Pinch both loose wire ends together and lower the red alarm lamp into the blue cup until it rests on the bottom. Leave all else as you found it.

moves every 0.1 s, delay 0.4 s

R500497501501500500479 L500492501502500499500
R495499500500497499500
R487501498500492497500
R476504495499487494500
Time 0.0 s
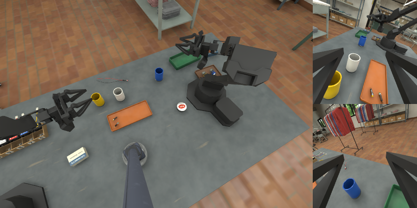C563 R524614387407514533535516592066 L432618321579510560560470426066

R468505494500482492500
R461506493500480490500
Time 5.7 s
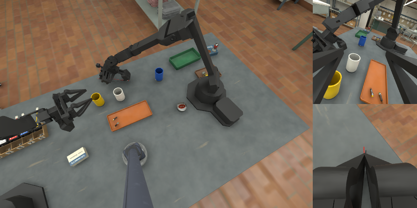C563 R422660368437577502496494600000 L432618321579510560560470426066

R556442504501501498500
R555442505501502499500
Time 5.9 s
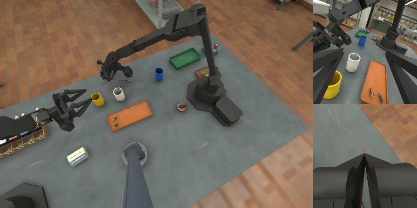C563 R427651367437578500494496600000 L432618321579510560560470426066

R554442505502503500500
R552442506502503502500
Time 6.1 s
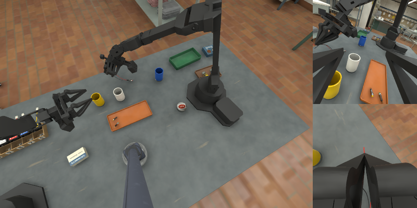C563 R435643367440580499494496600000 L432618321579510560560470426066

R552442507502504503500
R552442508502504504500
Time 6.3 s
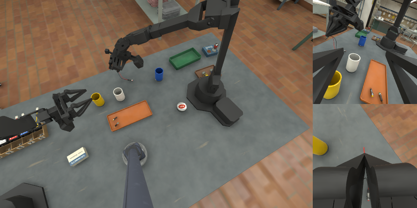C563 R444636367442582500495497600000 L432618321579510560560470426066

R553442509503505504500
R553443508503505505500
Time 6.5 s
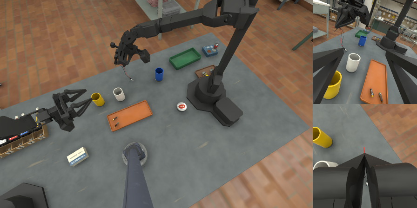C563 R453628368443582501496496600000 L432618321579510560560470426066

R556449508503507505500
R558458508503508505500
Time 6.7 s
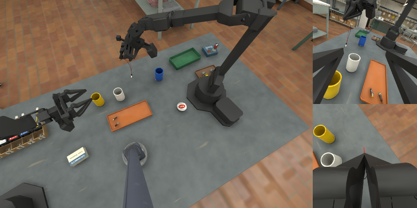C563 R461620369443582502497495600000 L432618321579510560560470426066

R553474508502508504500
R543488506502507503500
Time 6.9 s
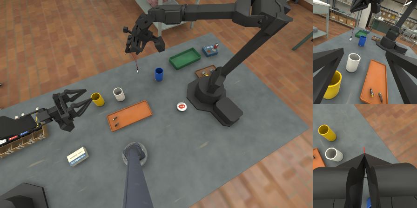C563 R469612370442581505500495600000 L432618321579510560560470426066

R528497504
hold
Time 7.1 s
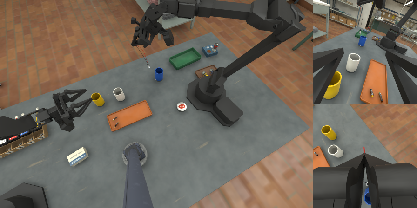C563 R477603371440580508503493600000 L432618321579510560560470426066

hold
hold
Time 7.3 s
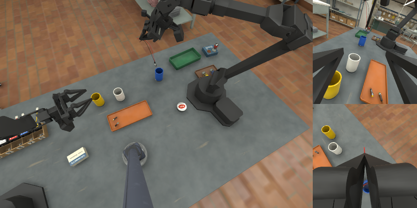C563 R486598373439578512508492599000 L432618321579510560560470426066

hold
hold
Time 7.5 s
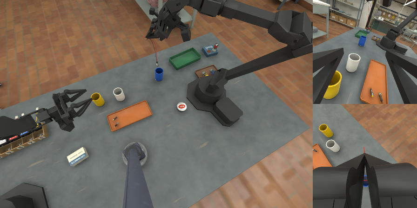C563 R492598374439578514512491599000 L432618321579510560560470426066

hold
hold
